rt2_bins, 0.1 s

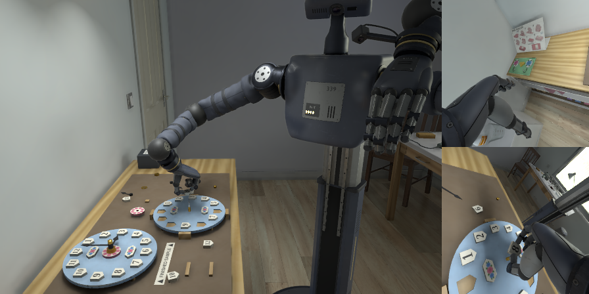R 353 -381 100, 1 0 -100, -98 21 -1, 13, tips 17 27 107, 17 66 108, 7 45 63, -10 43 56, -22 42 51. L 476 268 456, 0 0 -100, -100 0 0, 96, tips 15 12 123, 21 -106 124, 4 -106 125, -12 -107 122, -28 -104 102. Base. Camera 1042 403 607, -71 -64 -30, -66 75 -2

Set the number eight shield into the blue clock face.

0 133 141 126 128 128 154 255 128 128 128 128 128 128 128 128 128 128 128 128 128 128 128 128 128 128 128 128 128 0 128 128 128 128 128 128 128 128 128 128 128 128 128 128 128 128 128 128
